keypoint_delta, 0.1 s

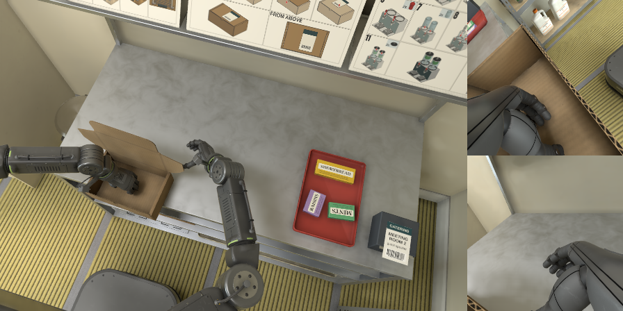R -123 976 410, -77 64 2, 17 17 97, 66, tips 12 0 104, 17 78 105, 3 78 105, -10 79 103, -23 80 90. L -347 1088 337, -29 95 8, -92 -30 24, 35, tips 13 -15 105, 18 -63 105, 3 -63 105, -11 -64 102, -23 -65 91. Base. Camera 1829, 2 92 39, 100 -2 0

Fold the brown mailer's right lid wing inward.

R492501479500501504498500495t500500500i500500500m500500500r500499500l500500500 L500510499486494505506503500t500500500i501478499m500500500r500501500 B500500500
